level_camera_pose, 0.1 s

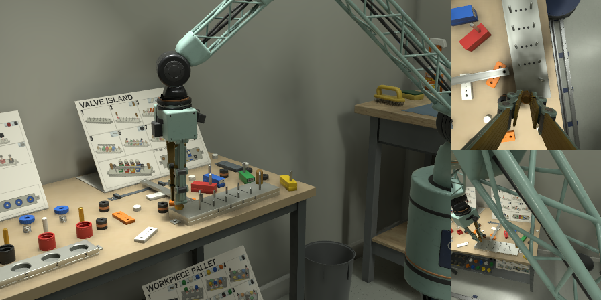R -137 552 1458, 0 100 0, 40 0 -92, 20. Base. Camera 621, -1 28 96, 100 2 0
R466638615500600500540500408020 B500500500

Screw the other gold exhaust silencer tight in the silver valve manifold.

R466638615500600500540500408031
